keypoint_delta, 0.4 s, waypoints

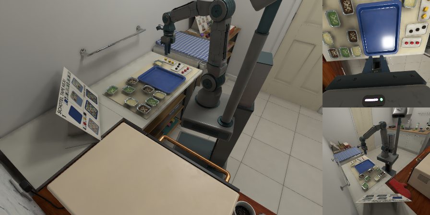R 64 590 1178, 1 100 0, 58 0 81, 20. Base. Camera 872, 2 69 73, 100 -3 0

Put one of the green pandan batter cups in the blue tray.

R505510511497501500499501499 B500500500
